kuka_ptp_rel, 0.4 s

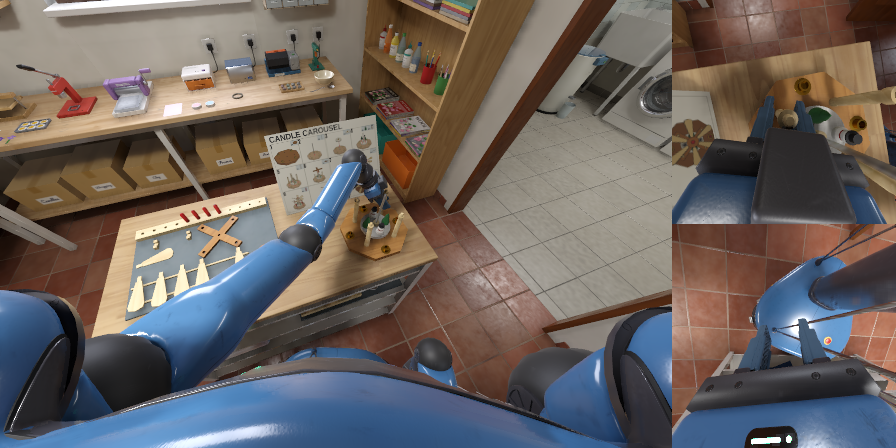R joints 1 -46 132 0 -106 -40, 83 -216 697, -34 1 -94, -58 79 22, 40. L joints -24 51 46 31 -83 -66, 653 -165 869, 0 -57 -82, -100 -1 0, 29. Torso joints 582. Base. Camera 103 2 1498, 58 2 -82, 3 -100 0

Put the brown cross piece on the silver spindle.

R: PTP_REL {A1 -0.13, A2 0.00, A3 0.00, A4 0.03, A5 0.00, A6 0.14}
L: PTP_REL {A1 1.77, A2 -1.63, A3 8.52, A4 0.21, A5 -6.77, A6 2.13}
